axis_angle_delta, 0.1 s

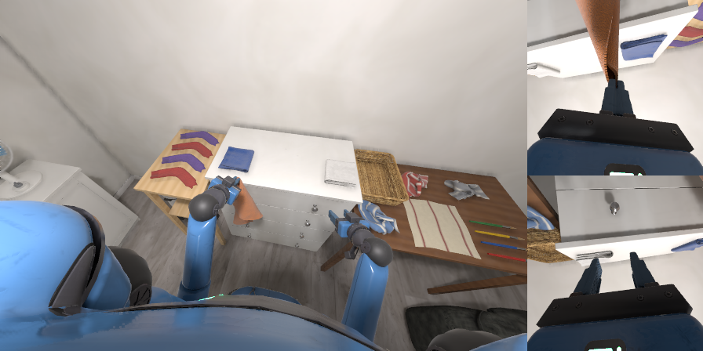R 471 -215 473, 77 21 -60, -25 97 2, 52. L 481 202 570, 83 -7 -55, 26 93 28, 2. Base. Head 11 52. Camera 104 15 1118, 61 12 -78, 20 -98 0

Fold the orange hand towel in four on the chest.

right position: 0.1 1.0 -0.5; rotation: 0.15 -0.50 0.85 5.3; gripper: 5.5
left position: 1.0 -0.7 1.7; rotation: 0.66 -0.33 -0.67 7.8; gripper: 0.0
base: 0.0 0.0 0.0
